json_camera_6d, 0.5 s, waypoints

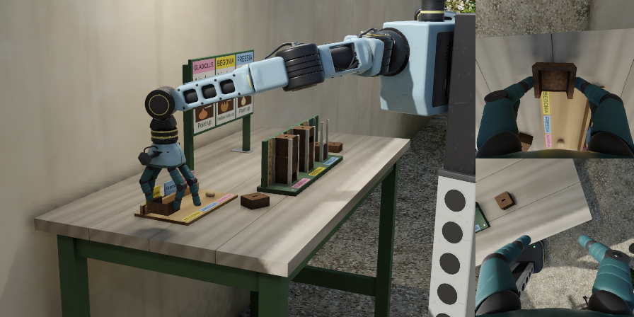R 571 -266 2204, -17 90 41, 73 -16 67, 69, tips 19 -43 131, 19 43 131, -19 92 115, -19 -92 115. L -158 92 1463, 2 97 24, -88 -9 46, 51, tips 19 33 130, 19 -35 131, -19 -65 131, -19 65 131. Base. Camera 498, 0 -97 -24
{"right": {"position": [0.571, -0.266, 2.204], "rotation": [-0.665, -0.411, 0.623, 0.726, -0.162, 0.668], "gripper": 0.069, "thumb": [0.019, -0.043, 0.131], "index": [0.019, 0.043, 0.131], "middle": [-0.019, 0.092, 0.115], "ring": [-0.019, -0.092, 0.115]}, "left": {"position": [-0.158, 0.092, 1.463], "rotation": [-0.473, 0.220, -0.853, -0.881, -0.092, 0.465], "gripper": 0.051, "thumb": [0.019, 0.033, 0.130], "index": [0.019, -0.035, 0.131], "middle": [-0.019, -0.065, 0.131], "ring": [-0.019, 0.065, 0.131]}, "base": [0.000, 0.000, 0.000]}

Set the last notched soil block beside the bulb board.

{"right": {"position": [0.571, -0.266, 2.203], "rotation": [-0.665, -0.412, 0.623, 0.726, -0.161, 0.668], "gripper": 0.069, "thumb": [0.019, -0.043, 0.131], "index": [0.019, 0.044, 0.131], "middle": [-0.019, 0.092, 0.115], "ring": [-0.019, -0.092, 0.115]}, "left": {"position": [-0.166, 0.119, 1.473], "rotation": [-0.450, 0.209, -0.868, -0.893, -0.094, 0.440], "gripper": 0.036, "thumb": [0.019, 0.025, 0.129], "index": [0.019, -0.023, 0.129], "middle": [-0.019, -0.065, 0.131], "ring": [-0.019, 0.065, 0.131]}, "base": [0.000, 0.000, 0.000]}
